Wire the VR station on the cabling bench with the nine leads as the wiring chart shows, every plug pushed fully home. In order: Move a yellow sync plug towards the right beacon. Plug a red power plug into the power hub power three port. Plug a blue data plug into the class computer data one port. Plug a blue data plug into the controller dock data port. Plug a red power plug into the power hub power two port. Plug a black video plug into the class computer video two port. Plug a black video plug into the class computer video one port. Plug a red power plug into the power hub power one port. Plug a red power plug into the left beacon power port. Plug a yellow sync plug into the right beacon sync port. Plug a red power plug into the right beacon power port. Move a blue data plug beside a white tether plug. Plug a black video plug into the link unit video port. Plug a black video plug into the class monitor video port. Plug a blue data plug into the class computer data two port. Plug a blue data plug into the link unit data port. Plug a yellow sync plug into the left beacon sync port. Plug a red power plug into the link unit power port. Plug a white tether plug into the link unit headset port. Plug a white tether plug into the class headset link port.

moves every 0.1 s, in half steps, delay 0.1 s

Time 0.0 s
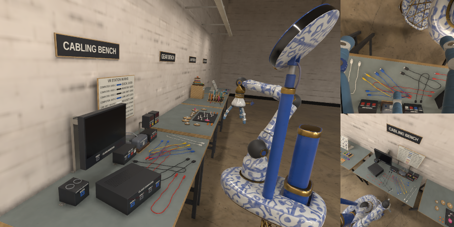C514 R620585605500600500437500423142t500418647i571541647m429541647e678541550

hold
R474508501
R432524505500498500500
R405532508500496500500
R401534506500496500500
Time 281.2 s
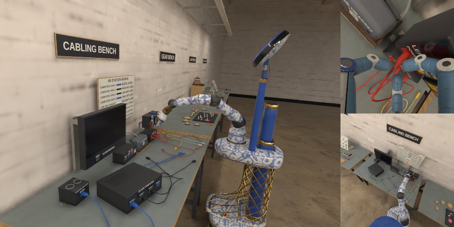C514 R475625672443580519498476597024t500479632i516509632m483510632e587562642

R550482544500498497500m501500501
R544506568500498497500
R535526584502498496500
R532534590502498496500
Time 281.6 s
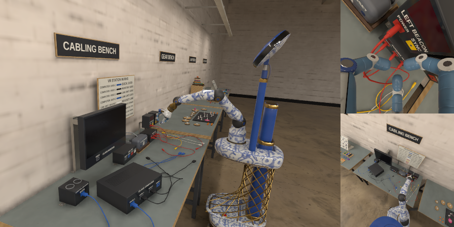C514 R485624683444581519496475597024t500480633i517510633m483510633e594552645

R532534590502498496500e494490551
R533532591500496497500e493492552
R530534591500496497500e493492558
R532534592502498496500e492494563
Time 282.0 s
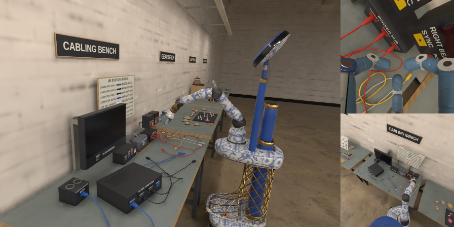C514 R491631703445582518493474596024t500480633i517510633m483510633e593549657

R532534590502498496500e495498563
R532536587e495502566
R532538587500498497500e495506566
R531544585500496497500e492512566
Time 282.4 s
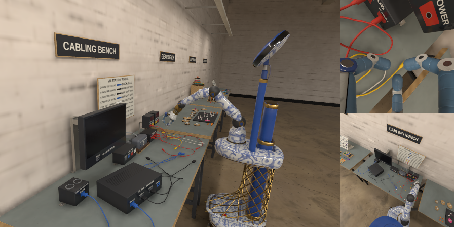C514 R498640723447583518491473596024t500480633i517510633m483510633e592549671

R528550579500496497500
R522554566501498499500
R514554552501498499500
R504544531
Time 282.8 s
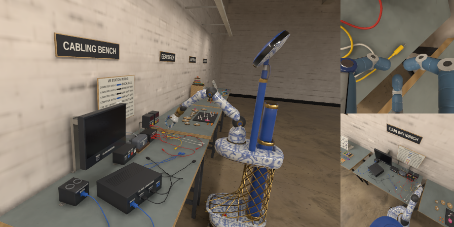C514 R503651739448584518488473596024t500480633i517510633m483510633e589553685

R495534512
R494518503
R499504501500500500500
hold
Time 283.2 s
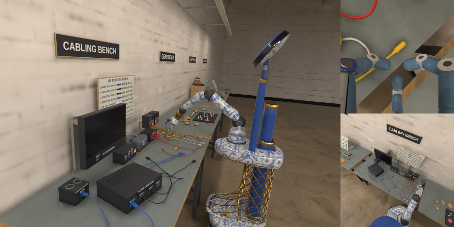C514 R503657742448584517488473595024t500480633i517510633m483510633e587557690

hold
R486510499500498500500
R474522501
R467530502500496500500
R467530502
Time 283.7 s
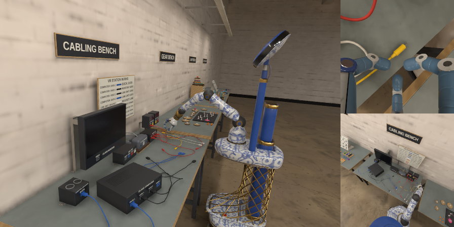C514 R500660742448584517487473595024t500480633i517510633m483510633e585560691

R480528502501496501500
R493524501
R499518501
R500516500
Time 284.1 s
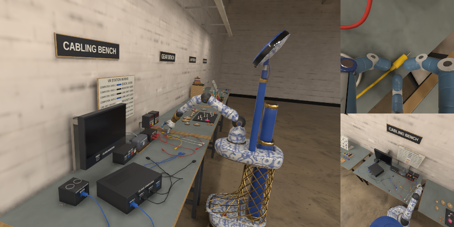C514 R495666743448584516484472595024t500480633i517510633m483510633e581566693

R500512500
R501510501
R501510501
hold
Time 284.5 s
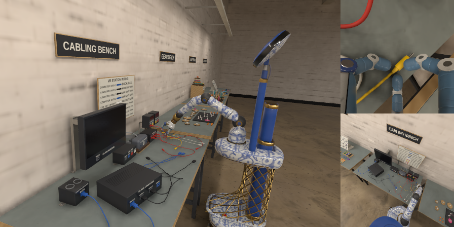C514 R495668743447584515485473595023t500481632i517510633m483510633e581567694

hold
R501506504t500504501i496497500m504497500
R501502504
R501500504t500505500i495497500m504497500
Rt500504500i495497500m504497500
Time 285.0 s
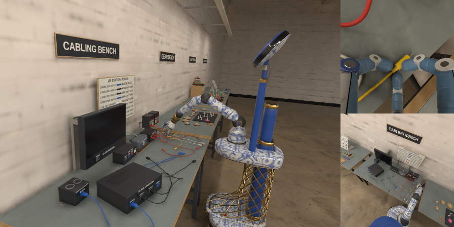C514 R495668743448584515485473595016t500484633i514508633m486508633e581567694

Rt500504500i495497500m504497500
R500500500500500500500t500504500i499500500m504497500
Rt500504500m504497500
R500500500t500500499i499499499m501500499
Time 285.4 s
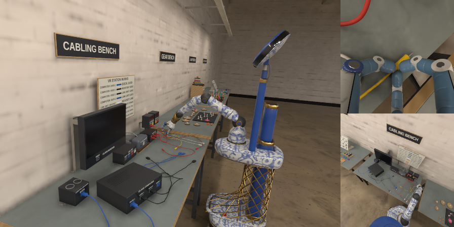C514 R495668743448584515485473595008t500489633i511506633m490506633e581567695

R500494500t500501498i495497497m503498497
R500486500t500503497i492496496m506497495
R500478500i494497497m505497496
R500474500
